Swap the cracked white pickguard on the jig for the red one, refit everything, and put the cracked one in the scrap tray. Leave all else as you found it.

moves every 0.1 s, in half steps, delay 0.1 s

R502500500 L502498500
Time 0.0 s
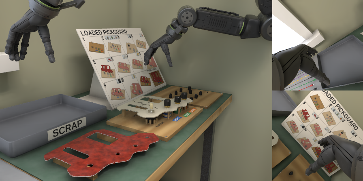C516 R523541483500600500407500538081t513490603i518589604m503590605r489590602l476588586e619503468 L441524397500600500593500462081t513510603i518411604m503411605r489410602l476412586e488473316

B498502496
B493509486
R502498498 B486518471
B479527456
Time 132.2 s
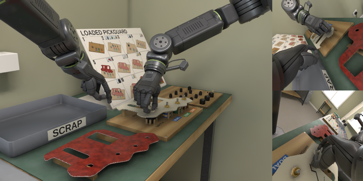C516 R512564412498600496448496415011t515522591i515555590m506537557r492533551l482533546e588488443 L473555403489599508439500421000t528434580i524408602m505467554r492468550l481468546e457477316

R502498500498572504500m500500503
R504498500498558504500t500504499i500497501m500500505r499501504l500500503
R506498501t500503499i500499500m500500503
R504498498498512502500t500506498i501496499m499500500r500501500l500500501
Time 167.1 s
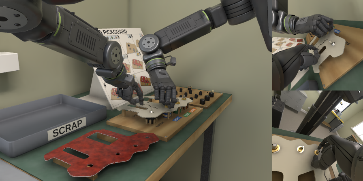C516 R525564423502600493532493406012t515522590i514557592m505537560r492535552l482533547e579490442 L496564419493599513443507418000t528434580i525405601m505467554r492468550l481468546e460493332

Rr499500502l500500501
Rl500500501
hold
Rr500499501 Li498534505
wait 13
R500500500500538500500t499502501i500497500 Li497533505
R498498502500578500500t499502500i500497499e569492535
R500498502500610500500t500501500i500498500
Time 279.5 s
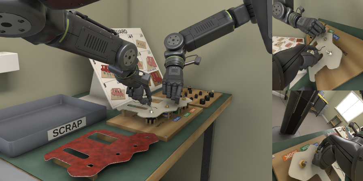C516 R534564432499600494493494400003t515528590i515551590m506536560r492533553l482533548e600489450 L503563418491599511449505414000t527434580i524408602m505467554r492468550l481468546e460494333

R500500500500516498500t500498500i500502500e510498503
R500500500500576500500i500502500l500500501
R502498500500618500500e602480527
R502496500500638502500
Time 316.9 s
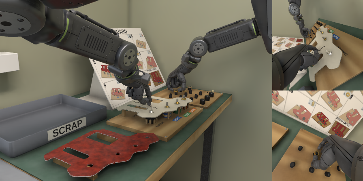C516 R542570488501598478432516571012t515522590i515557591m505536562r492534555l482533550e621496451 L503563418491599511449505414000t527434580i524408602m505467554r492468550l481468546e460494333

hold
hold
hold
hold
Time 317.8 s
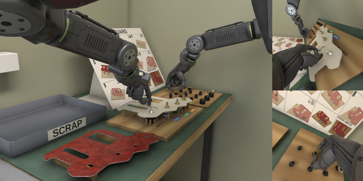C516 R542569488508596472431526568014t515520590i515558591m505536562r492534555l482533550e617500450 L503563418491599511449505414000t527434580i524408602m505467554r492468550l481468546e460494333

R491430451482416478500
R490432419491406487500
R491442393500400498500
R495458375507396507500
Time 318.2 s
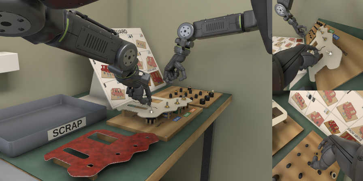C516 R542559482531590470415540534014t515520590i515558591m505536562r492534555l482533550e610496451 L503563418491599511449505414000t527434580i524408602m505467554r492468550l481468546e460494333

R498472365508394515500 Li499519503
R500486361507396527500e550506499
R502496361504398539500
R503510370495402550500 Li500520504
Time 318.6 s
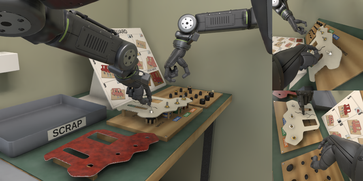C516 R541553464536593493407535486014t515520590i515558591m505536562r492534555l482533550e617495451 L503563418491599511449505414000t527434580i524408601m505467554r492468550l481468546e460494333

R506522384486408557500
R505534416480418556500 Li500521504
R506544446479430550500
R503544472482452536500
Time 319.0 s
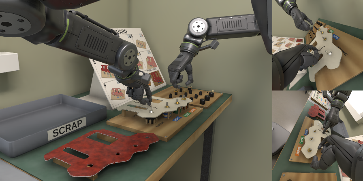C516 R541556446510599501420509440014t515520590i515558591m505536562r492534555l482533550e625500449 L503563418491599511449505414000t527434580i524408601m505467554r492468550l481468546e460494333

R501538488
R500528496 Li500521505
R500520498
hold
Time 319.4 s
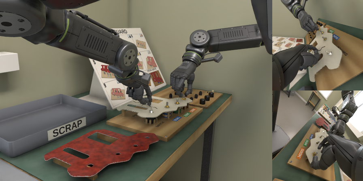C516 R541561443496600494434493425014t515520590i515558591m505536562r492534555l482533550e626506447 L503563418491599511449505414000t527434580i524408601m505467554r492468550l481468546e460494333

Li500520505
hold
hold
R498504502500492500500t500503500i500497500
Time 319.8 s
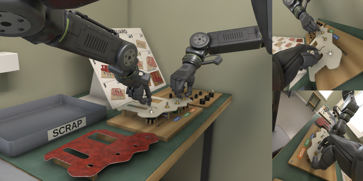C516 R541563442495600494434492425014t515520590i515558591m505536562r492534555l482533550e626507446 L503563418491599511449505414000t527434580i524408602m505467554r492468550l481468546e460494333

R498506504500484500500t500502499i500498499
R498508504500478500500t500506498i501495498m500500498r500500499l501500499 Li500519504
R498508502500476500500t500503500i500496500m499500500r500499501l501500500
R498506500500482500500t500503501m500500501
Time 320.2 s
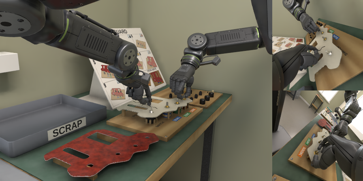C516 R541564443495600494440492420009t515524589i515554590m505536561r492534555l482533549e624507446 L503563418491599511449505414000t527434580i524408602m505467554r492468550l481468546e460494333

Ri500497501m500500501l500500501
Rt500502501i500496501
Rt500503500i501496500
Rt500498500i501495500
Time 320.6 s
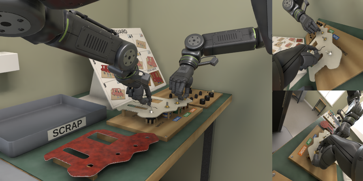C516 R541565443496600493445492417005t515526591i515551592m505536562r492533556l482533550e621507446 L503563418491599511449505414000t527434580i524408602m505467554r492468550l481468546e460494333

Rt500501499i500498499
Rt501505497i501495497m500500498r500501498l500500498
R502500500500496500500t500504498i500497498r500500498
R502500500500480500500t501505498i501495498m500500497r500500497e479490506
R500500498500462500500t500506498i501494498l501500498e459478512
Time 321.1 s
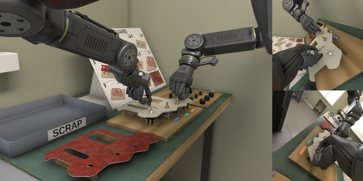C516 R541565443496600493446492416004t515526590i515549592m505536560r492534554l482533549e621507446 L503563418491599511449505414000t527434580i524408602m505467554r492468550l481468546e460494333

R500500500500446500500i501493497m500500497r500500498e442466514 Li500519503
R502500504500438500500t500508497i501492496r500500498l501501498e430460515
R502500504500436500500e426458512
R502500502500434500500t501509496i502491496m500500498r500501498l500500498e420446512 Li500520504
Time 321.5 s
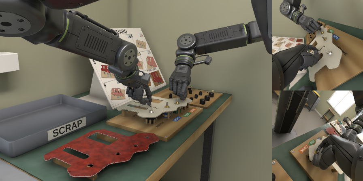C516 R541564443498600492471492405003t515527591i515549592m505536557r492534552l483533546e614503448 L503563418491599511449505414000t527434580i524407601m505467554r492468550l481468546e460494333

R502500502500434500500e413430509 Li500521504
R502500502500434500500t500510495i502490494m500500498r500501498l500500498e399414506
R500502500502434500500e396410495
R500502500502438500500t499512494i502488493m500501498r500501498l500501499e399416485
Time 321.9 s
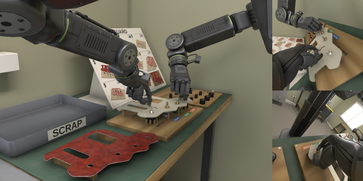C516 R541564442500600492505492400004t516527591i515549592m505536555r492535549l482533544e602494450 L503563418491599511449505414000t527434580i524408601m505467554r492468550l481468546e460494333

R500502500502456500500 Li500521504
Rt499509496i502491496
R500502500500488500500t500503499i501497499m500499501r500500501
Rt500499500i500501500l500499500 Li499521505
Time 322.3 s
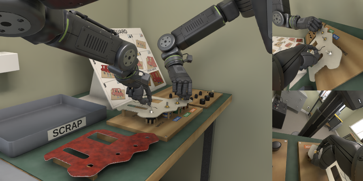C516 R541564442501600493527493404004t516527591i515549592m505537554r492535548l482534544e590484448 L503563418491599511449505414000t527434580i524408601m505467554r492468550l481468546e461494333

Rt500498500
Rt500497500i499502500
Rt500497500i499503500 Li500521505
Rt500494501i499507500m500500501r500499501l500500501
Rt498494501m500500504r500500502l500500503
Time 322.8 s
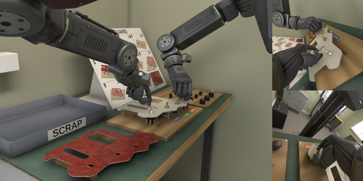C516 R541565442502600493529493405007t516524590i515552592m505536555r492535549l482533544e589483448 L503563418491599511449505414000t527434580i524407602m505467554r492468550l481468546e460494333

Rt498495500i500503500m500500505r500500502
Rt498496500m500500505r500500502l501500504
Rt498498500m500501504
Rr500500502l500500503
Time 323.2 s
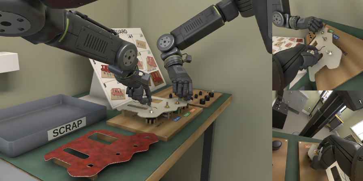C516 R541565442502600493529493405014t514519590i515557592m505536560r492535551l482533547e589483448 L503563418491599511449505414000t527434580i524407602m505467554r492468550l481468546e460494333

hold
Rr500500502l500500501
Rt500500501
hold
Rt500501501r500499501
R500502500500506498500t500502500i500498500
R500500502500538498500i500498499e523496510
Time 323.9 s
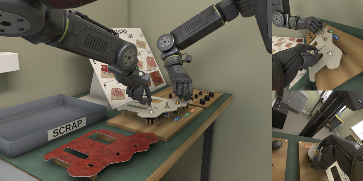C516 R541564442502600493529493405015t514519591i515557592m505537562r492534555l482533550e589483448 L503563418491599511449505414000t527434580i524408602m505467554r492468550l481468546e460494333

R500500502500576498500t501505498i501495498m500500499r500500499l500500499e570502521
R502498504500606500500t501508498i501492497m500500497r500500498l500500498e610516529 Li499522505
R504498504500620500500t501509497i501491497r500500497l501500498e636522526
R504496504498626502500t501508498i501494498m500500497l501500498
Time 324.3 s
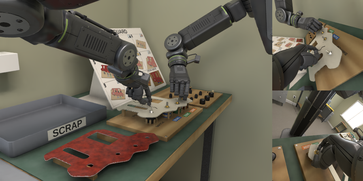C516 R541565442500600493493493400005t514526589i515550590m505537560r492534554l482533548e596484450 L503563418491599511449505414000t527434580i524407602m505467554r492468550l481468546e460494333

R504496504498628502500t500498501i499505502m500500502r500500502l500500501e625494513 Li499521504
R504498504498630502500t501497501i499506502m500500502r500500502
R502498504498624502500t501498501i500501501m500500503r500500503l500500502e588470503
R500498502498592502500t501504499i501494498m500499500r499500500
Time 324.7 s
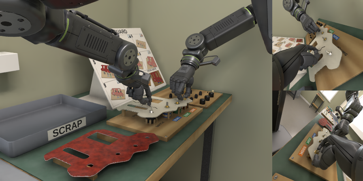C516 R541565443497600495439494421007t514525590i515554591m505537561r492534554l482533549e616484453 L503563418491599511449505414000t527434580i524408602m505467554r492468550l481468546e460494333

R498496500498546504500i501492497m500500498r500500498l500500498
R498496498500478502500m500500497 Li500520504
R498498498500420500500i501497499m500500497r500500498
R498498498500380500500t500503499i501496499m500500497r500500498l500500498e424546494
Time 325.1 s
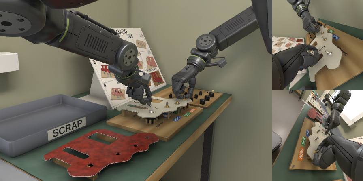C516 R541564444495600496419493442003t515527590i515551591m506537559r492534553l482533547e622481453 L503563418491599511449505414000t527434580i524408602m505467554r492468550l481468546e460494333

R498500496498362502500r500500498
R500500496498356502500t500504498i501494497m500500497r500500498l501501498e373528485
R500502496498360502500t500503499i500495498m500500498e368512478
R500500498498396500500t500501500i500499500m500500501r500500501l500500501
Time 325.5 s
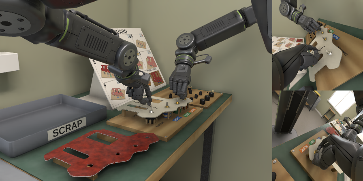C516 R541564443498600493476493403003t514528589i515551591m506537556r492534550l482534545e609488452 L503563418491599511449505414000t527434580i524408602m505467554r492468550l481468546e460494333

R500500498498446500500t501500500i500501500 Li500520504
R500500500500518498500t501499500i500502500
R502500502500578498500t500498500i500503500e569490515
R502498502500618498500t500498500
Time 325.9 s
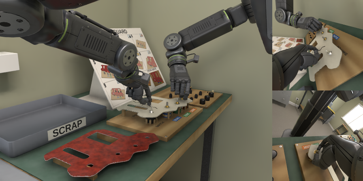C516 R541564443500600493501493400004t515527590i515552591m506537557r492533552l482533547e598488450 L503563418492599511449505414000t527434580i524407602m505467554r492468550l481468546e460494333

R504498504500638500500t500498500e625474517
R504498504500646500500i500501500m500500503r500500502l500500501
R502498504500642502500t500502501i500498501m500500505r500500504l500499503e598454506
R500498500498606504500t500501500i500499500
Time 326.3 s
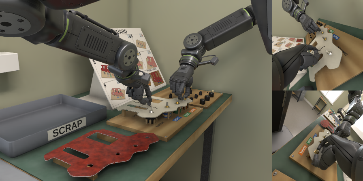C516 R541565443497600496436495423007t515525590i515554591m506537559r492533553l482533547e615485453 L503563418491599511449505414000t527434580i524408602m505467554r492468550l481468546e460494332

R500496500498556504500t500504499i500496498m500500501r500501501l501500501
R498498498498484502500t501507497i501493496m500500497r500500498l501501498
R498498498500424502500t501508497i501492497m500500497e460534498
R496498498500382502500m500500497r500500498
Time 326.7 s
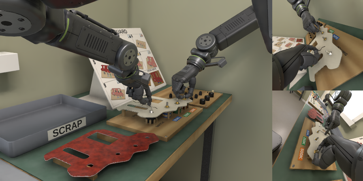C516 R541564444495600496419494442003t515528589i515551590m506537560r492534554l482533548e622481453 L503563418491599511449505414000t527434580i524408602m505467554r492468550l481468546e460494333

R496500496498362502500t500508497m500500497r500500498l500500498e390536491 Li500520503
R498500496498354502500i502492496r500500498
R500502496498358500500t500506497i501493497e364514478
R500502496498396500500t500502499i500498499m500500501r500500501l500500501 Li499521504
